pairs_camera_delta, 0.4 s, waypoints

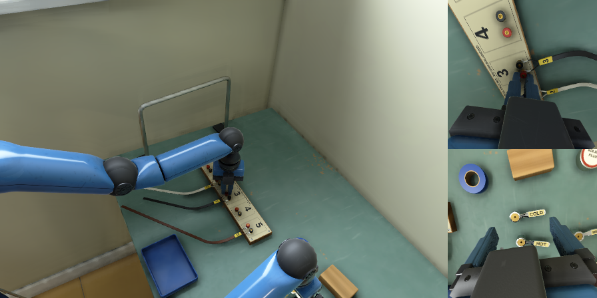R 186 340 802, 20 58 79, 57 59 -58, 94. L 9 134 1082, -5 71 70, -100 -4 -2, 11. Camera 888, 5 -71 -70

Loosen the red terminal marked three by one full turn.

R: position x=+0 y=+0 z=+0 | L: position x=-10 y=+3 z=-4 rotation rx=+2.7 ry=-38.9 rz=-38.2 grip=-11
